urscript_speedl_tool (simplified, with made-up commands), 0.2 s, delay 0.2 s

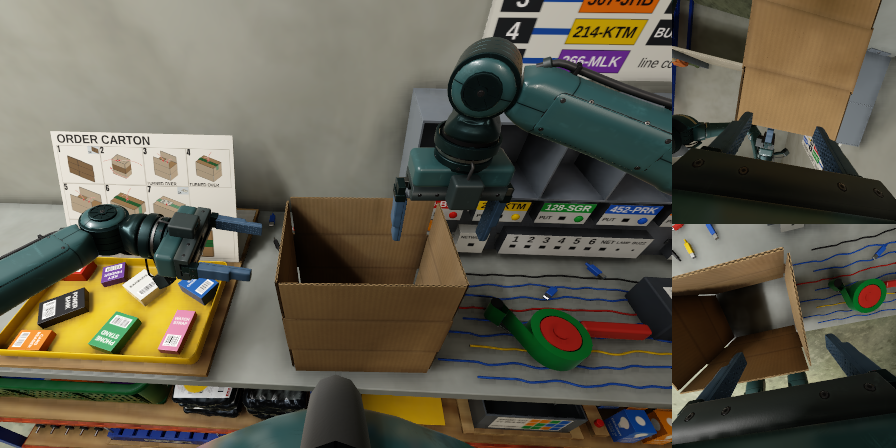R 146 330 329, 1 100 0, 100 -1 -1, 110. L -136 394 348, 98 21 -1, 1 0 100, 84. Base. Head 0 44. Camera 654, 0 70 72, 100 0 0

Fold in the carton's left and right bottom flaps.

right: speedl(in_tool([-0.005, -0.019, 0.120, 0.00, 0.00, 0.00]), a=5)
right: rq_move(0)
left: speedl(in_tool([-0.010, 0.001, 0.045, 0.00, 0.00, 0.00]), a=5)
left: rq_move(60)
set_base([0.000, 0.000, 0.00])
set_head([0.00, 0.00])
